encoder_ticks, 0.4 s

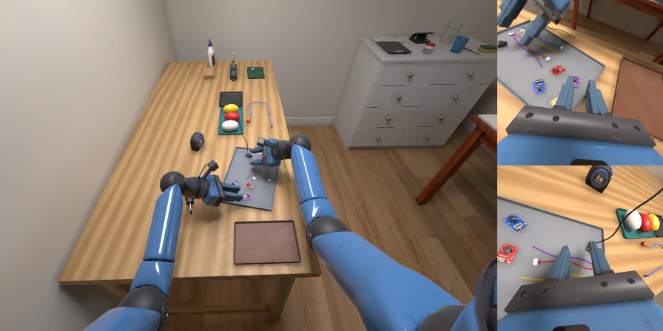R joints 7 40 57 42 -68 76, 778 -160 54, 54 56 -63, 82 -17 54, 38. L joints -11 27 76 55 -82 111, 611 -68 54, 10 -84 -53, -99 -12 1, 26. Torso joints 580. Camera 110 -15 707, 69 -13 -72, -18 -98 0
2126,2506,2699,2525,1278,2917,38,1926,2358,2908,2669,1111,3308,26,580

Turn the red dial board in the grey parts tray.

2103,2490,2783,2425,1157,2457,38,1926,2358,2908,2669,1111,3308,26,580
